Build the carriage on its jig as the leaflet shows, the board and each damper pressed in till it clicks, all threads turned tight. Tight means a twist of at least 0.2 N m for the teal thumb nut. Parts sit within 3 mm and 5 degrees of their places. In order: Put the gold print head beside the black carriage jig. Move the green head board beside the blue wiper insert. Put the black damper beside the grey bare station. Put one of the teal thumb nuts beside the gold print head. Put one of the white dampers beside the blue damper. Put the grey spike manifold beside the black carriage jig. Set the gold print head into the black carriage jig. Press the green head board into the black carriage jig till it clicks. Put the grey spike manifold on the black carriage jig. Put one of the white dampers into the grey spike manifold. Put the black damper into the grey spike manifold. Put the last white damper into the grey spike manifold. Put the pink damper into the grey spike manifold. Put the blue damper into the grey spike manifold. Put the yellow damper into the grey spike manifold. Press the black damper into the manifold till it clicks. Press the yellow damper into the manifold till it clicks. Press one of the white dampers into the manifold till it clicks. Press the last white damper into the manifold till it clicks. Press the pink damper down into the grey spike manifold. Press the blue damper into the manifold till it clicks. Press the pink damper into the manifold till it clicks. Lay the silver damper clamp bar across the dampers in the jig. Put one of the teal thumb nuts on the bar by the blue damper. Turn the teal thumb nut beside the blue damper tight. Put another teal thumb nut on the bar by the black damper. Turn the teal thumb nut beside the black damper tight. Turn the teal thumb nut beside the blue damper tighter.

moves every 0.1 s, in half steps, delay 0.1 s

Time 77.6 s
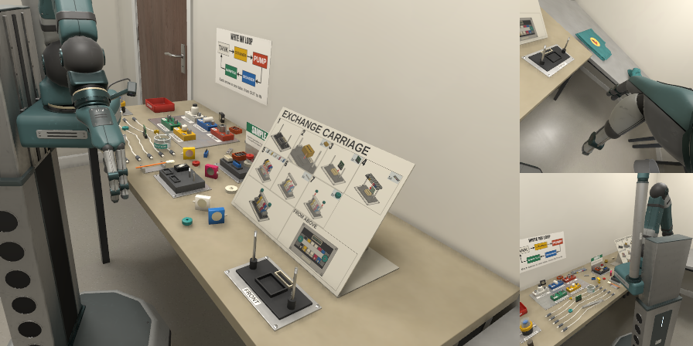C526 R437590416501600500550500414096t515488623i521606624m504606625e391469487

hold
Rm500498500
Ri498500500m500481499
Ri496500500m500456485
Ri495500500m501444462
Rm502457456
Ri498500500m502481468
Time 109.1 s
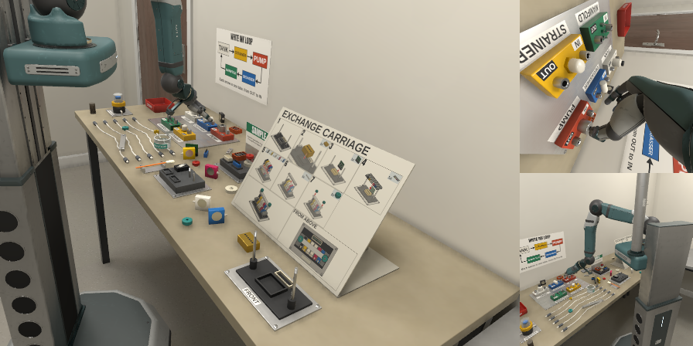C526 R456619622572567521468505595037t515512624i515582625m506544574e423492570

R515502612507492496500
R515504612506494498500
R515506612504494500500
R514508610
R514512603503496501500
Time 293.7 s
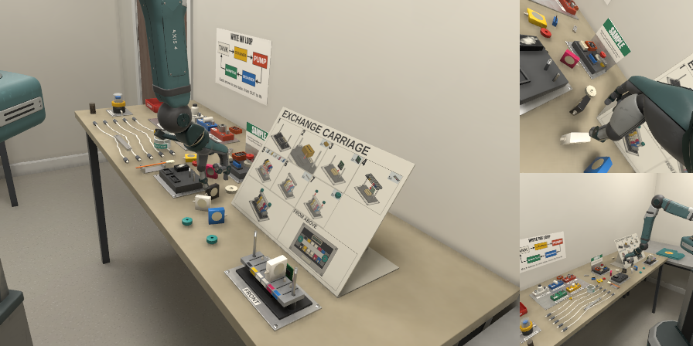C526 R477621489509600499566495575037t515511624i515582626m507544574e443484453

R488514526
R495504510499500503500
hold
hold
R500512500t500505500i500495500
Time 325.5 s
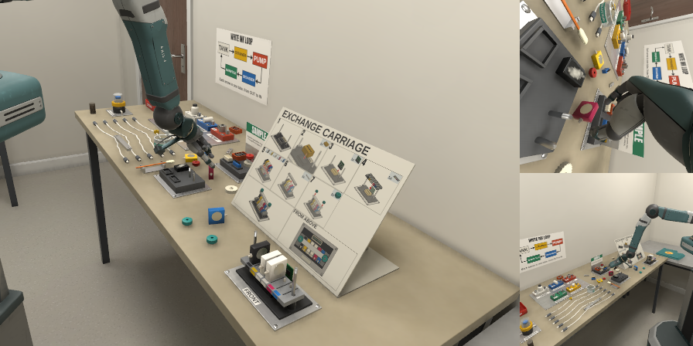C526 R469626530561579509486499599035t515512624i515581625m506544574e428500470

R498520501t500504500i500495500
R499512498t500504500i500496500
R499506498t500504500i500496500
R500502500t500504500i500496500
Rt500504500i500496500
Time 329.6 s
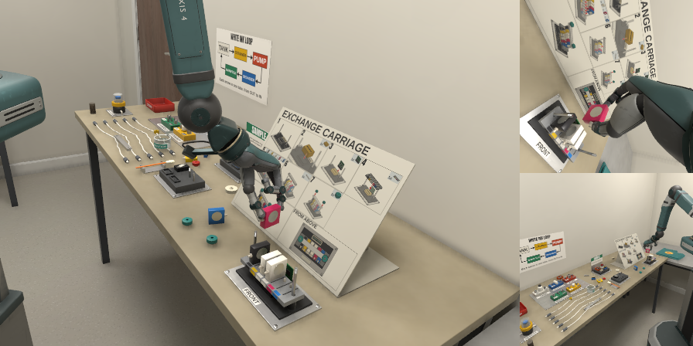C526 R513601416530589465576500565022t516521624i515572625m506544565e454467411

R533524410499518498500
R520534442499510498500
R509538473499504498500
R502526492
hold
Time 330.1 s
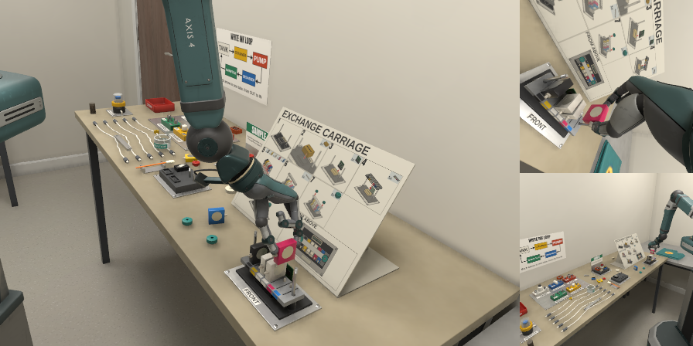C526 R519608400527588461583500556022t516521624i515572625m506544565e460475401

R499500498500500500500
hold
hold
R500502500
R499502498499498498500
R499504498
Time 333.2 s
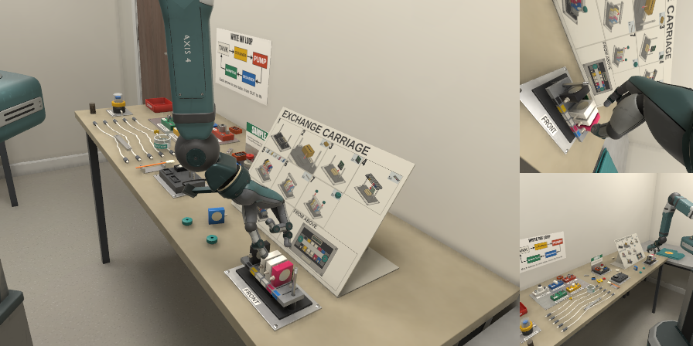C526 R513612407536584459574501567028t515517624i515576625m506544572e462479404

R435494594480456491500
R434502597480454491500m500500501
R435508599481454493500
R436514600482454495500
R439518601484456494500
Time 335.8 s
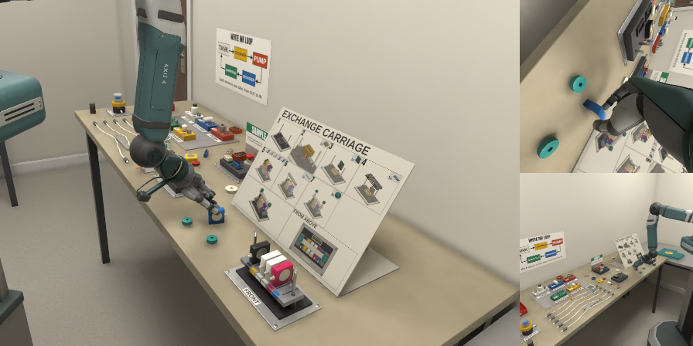C526 R480630465574565485496527596014t515526625i515565625m506544574e450497450

R500508500t500505500i500495500
Rt500505500i501495500
R500502500t500505500i501495500
Rt500502499i500497499
Rt501506498i501494498m500500498
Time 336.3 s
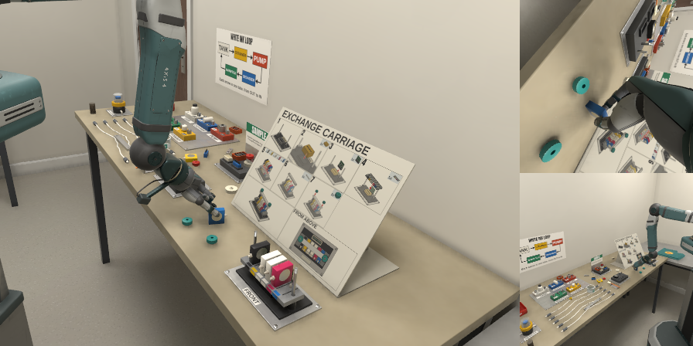C526 R480631464575565485496527596006t515531625i516560626m506544574e451499450

Rt501507498i501493498m500500497
Rt501508498i501493498
R500498500t501508498i501492498m500500497
R500490500m500500497
R502478499t501508498m500500497
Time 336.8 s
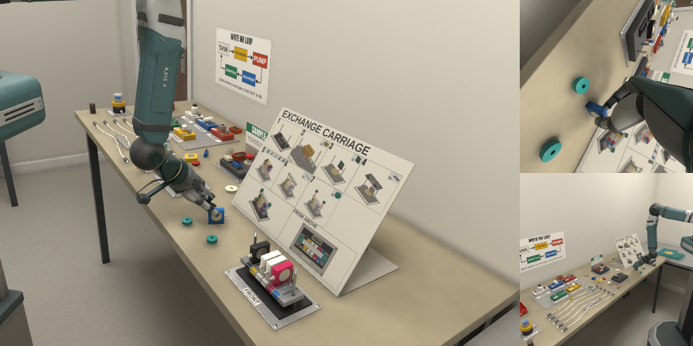C526 R480631465574565484496527596005t515532624i516559626m507544571e450498450

R510468486500504500500m500500497
R520468475500508500500
R523488473501510502500m500500497
R520510475501510502500
R512514485m500500497
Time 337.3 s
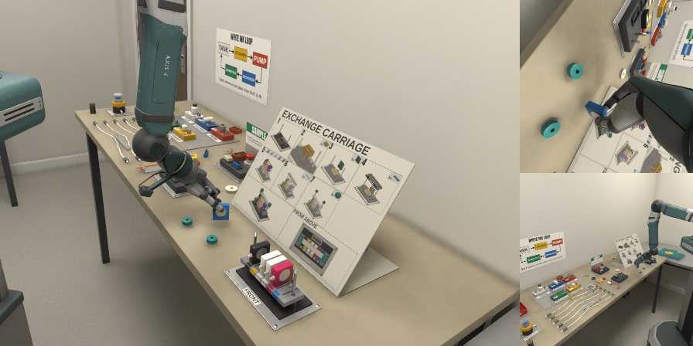C526 R484626460573566481501527596004t515533624i516559626m507544567e451492447

hold
hold
R499500498m500501498
R499502498500502500500
R501510497510510501500
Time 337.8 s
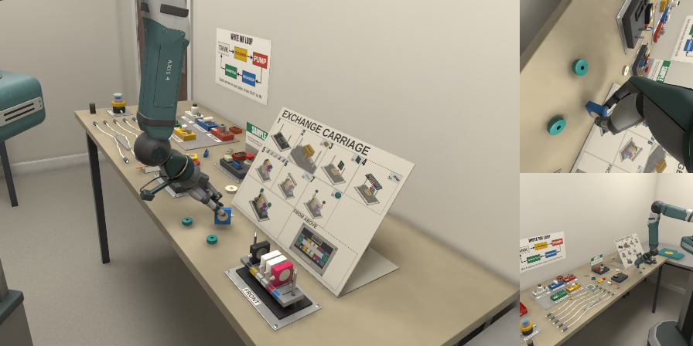C526 R485627458573566479503527596005t515533624i516559626m507545564e453494445

R501518497517516501500t501506499i501493498m500500501
R501518497514512500500
R499514498t501505499
R500510500m500500501
R501506502500502504500i501494498
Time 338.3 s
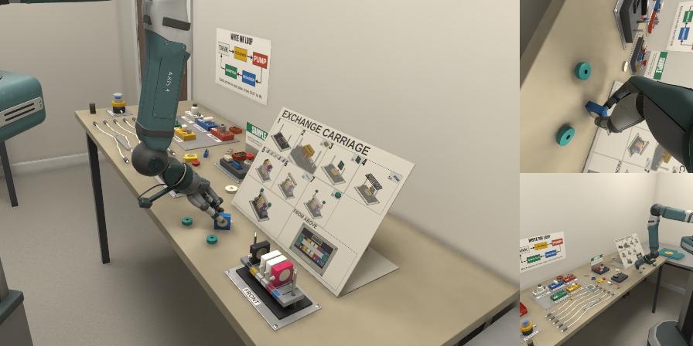C526 R485631458571568480511518598005t515532625i516559626m507545564e454499445

R504502502504516521500m500499501
R508498502509532540500
R508496502510540546500
R508496502511544543500
R508498502512544537500
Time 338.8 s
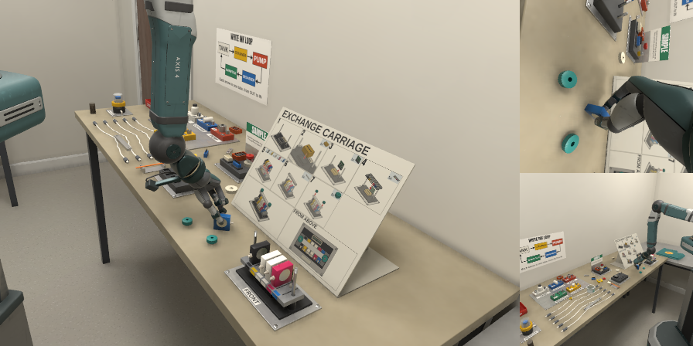C526 R485632458544585471529517594005t515532625i516559625m507544565e454493443

R507500500512542530500
R507500500512542526500
R506500498512542523500
R506500498513542520500
R506500498514540517500
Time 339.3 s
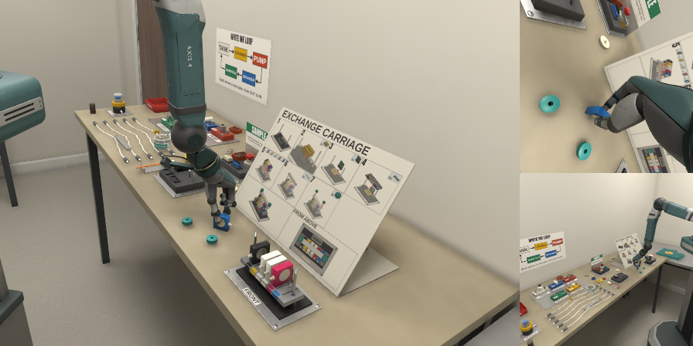C526 R485632458508596472559518578005t515532625i516559625m507544565e454489440

R505500497514540515500
R504502495515540512500
R504502495515540512500
R502502496515540512500
R502502496515540509500
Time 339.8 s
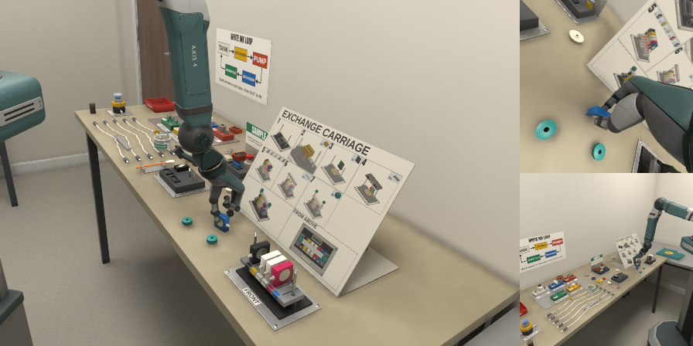C526 R486632458487598487582518554005t515532625i516559625m507544565e456488438

R502502496517540508500
R501502494517540508500
R500502493518540505500
R500502493519540504500
R500502496519540504500
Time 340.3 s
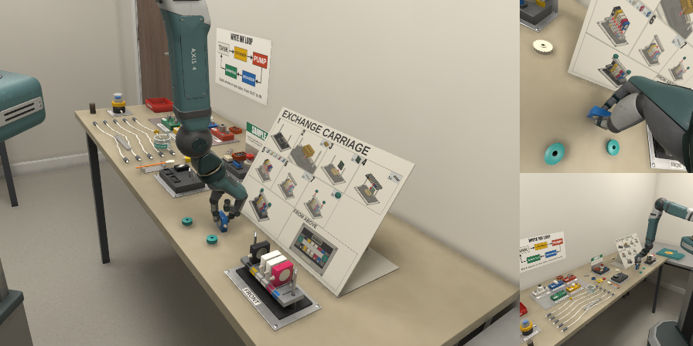C526 R486632457480597510596518522005t515532625i516559625m507544565e457489436

R500502496521540503500
R498504494524540501500
R497504492528542499500
R497504492529542498500
R496504493534542495500
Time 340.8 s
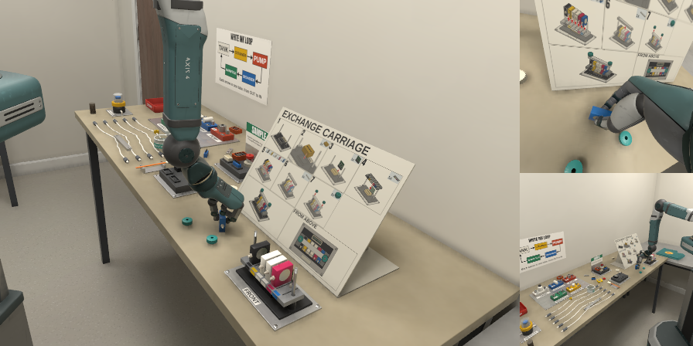C526 R486632457488591539598518489005t515532625i516559625m507544565e459492434

R494506494540542491500
R493508493544542486500
R493508493549538483500
R492510495551534479500
R492510495550526478500
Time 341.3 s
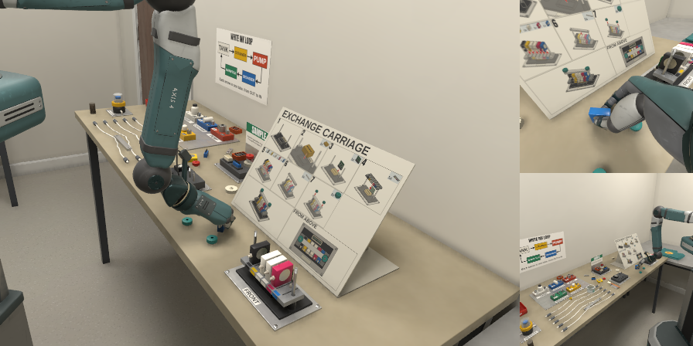C526 R486633457517569571590519460005t515532625i516559625m507544565e461504435

R495506496532516484500
hold
hold
hold
Rt500503499i500498499
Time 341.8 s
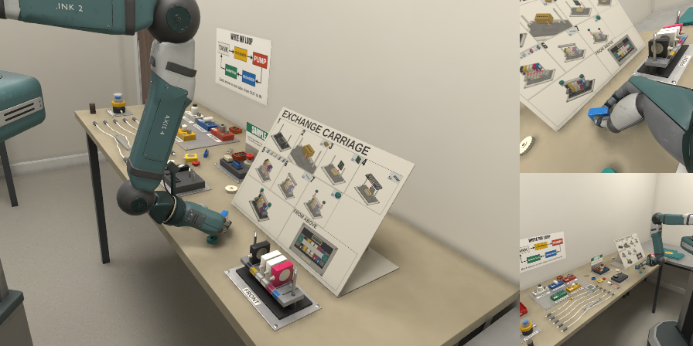C526 R485633456530552580587519455005t516532625i516558625m507544565e462517435

R500498500t499500500i500499500
Rt500498500i500502500
R500496500t500496500i500504500
R500486500t501490500i500512500m500500502
R500474500t500480500i499522500m500499505
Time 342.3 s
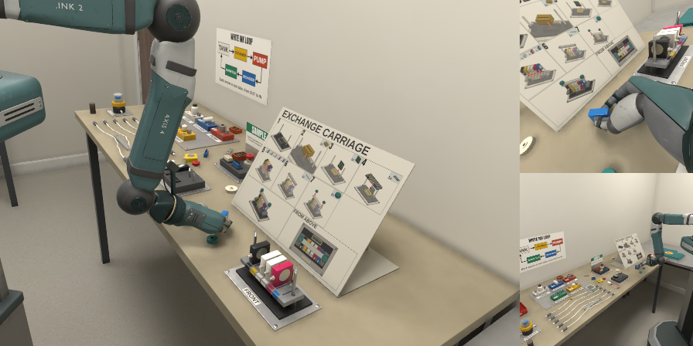C526 R485632456530552580587519455009t515529625i516561625m507544565e462516435

R498462501495496496500t500484500m500500504
R501456502487490494500i500511500m499500506
R502464503469480489500m499500505
R502476506453468483500
R501484509443458477500
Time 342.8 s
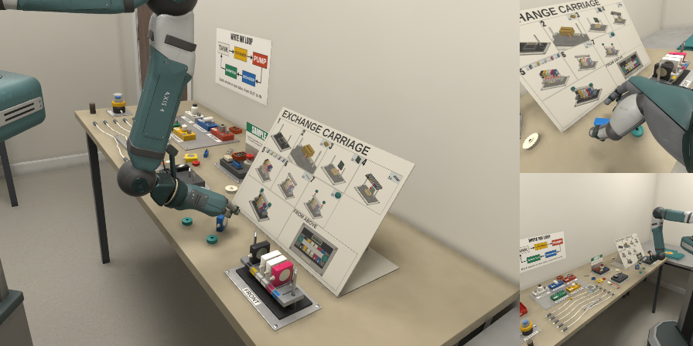C526 R485623456525563573593506463036t515512625i515582626m506543573e462506435

R502488511438452473500
R501490509436450474500
R499492510436448474500
R499494510438448473500
R498496511439446475500
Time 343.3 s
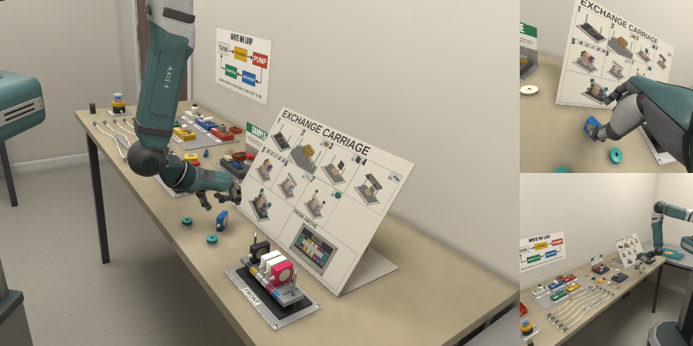C526 R485621457519591536596475514037t515511625i515582626m506543574e459495436

R496498512439446475500
R495498510441444474500
R497500509442444473500
R495504508442444473500
R494508506446446475500
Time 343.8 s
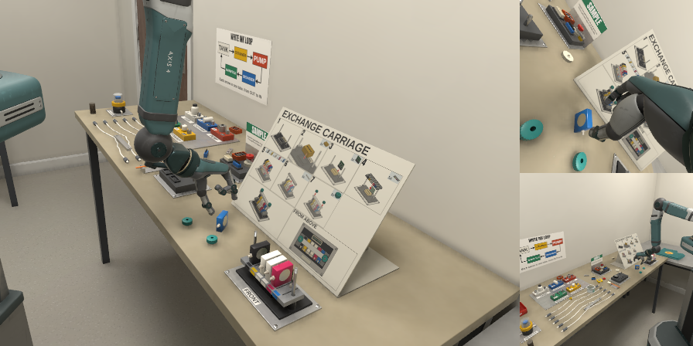C526 R485621458534594496567479571037t515511625i515582626m506543574e455489439

R494510506452450476500
R496514505464462480500
R497518502475474487500
R498514501487486494500
hold
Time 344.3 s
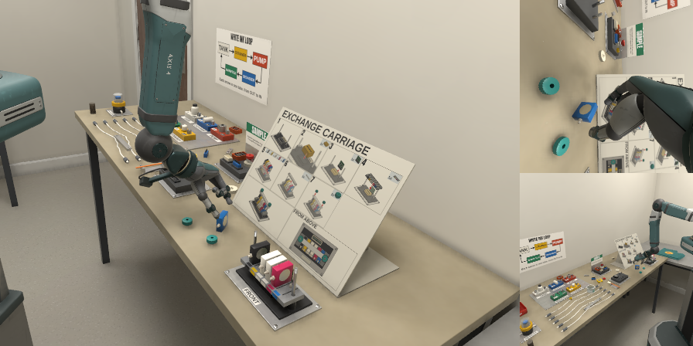C526 R485624458554582481534499594037t515511625i516582626m506543574e454491443

hold
hold
hold
R497512502499498498500t500506500i500495500
R495524503498496497500
R497526502500496496500i500495500
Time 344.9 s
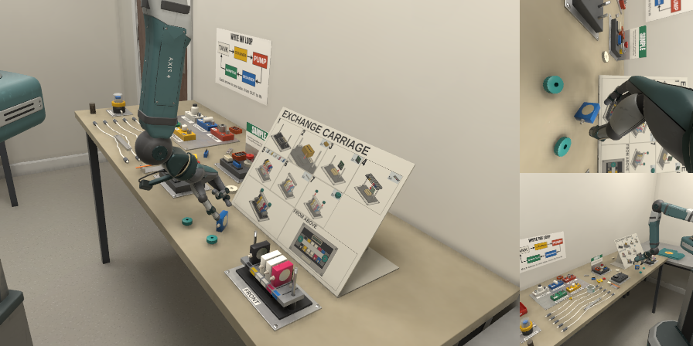C526 R485626459555581481533500595033t515514625i516579626m506543574e454492443

R498520501t500504500i500495500
R500512500500500500500t500504500i500495500
Rt500504500i500494500
R500502500t500505500i500494500
Rt500501500i500499500
Rt500504499i500496499
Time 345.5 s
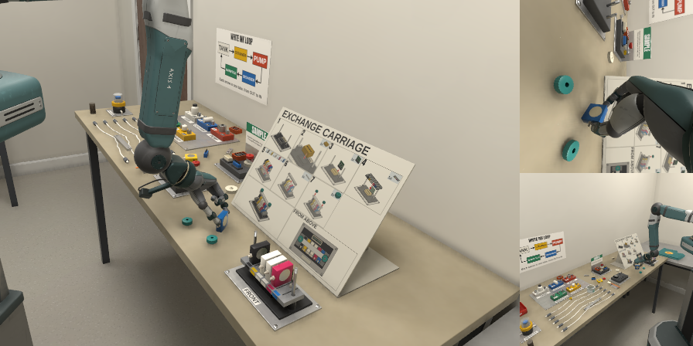C526 R485630459557580481531500595023t515520625i515572626m506543574e455498444

Rt500507498i500493498m500500497
R500500500501502502500
R500500500504508509500t500508499i500493499m500500497
R503502501506516517500i501493499m500500497
R504502500509518521500m500500497
R504500500507518519500t502507499m500500497
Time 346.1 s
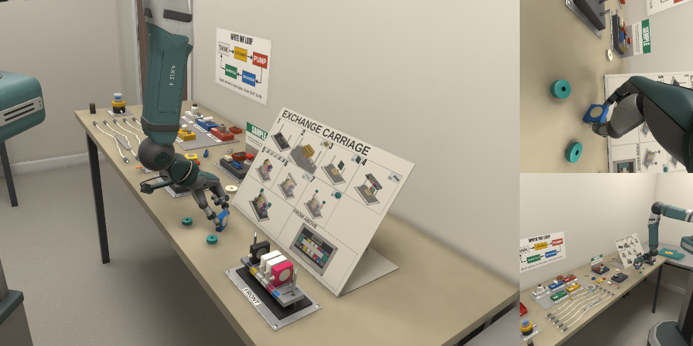C526 R484631459548586480539499592022t514521624i515571625m506543570e455496444

R503500501505512511500m500500497
hold
Rm500501498
hold
R500494500
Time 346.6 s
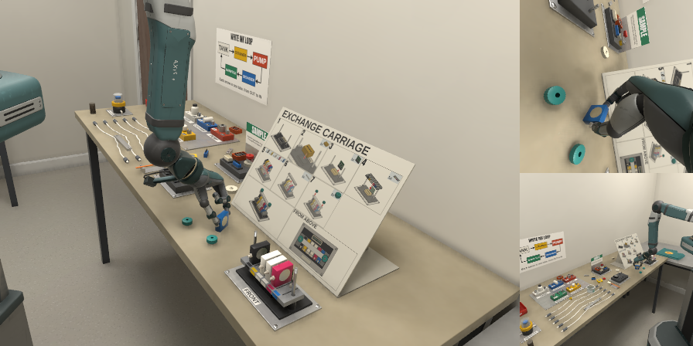C526 R485630459541589480545499589022t515521624i515571625m506544566e455494443

R500480500
R504458495
R507440486500504500500
R523428462500510500500
R539424439497516499500
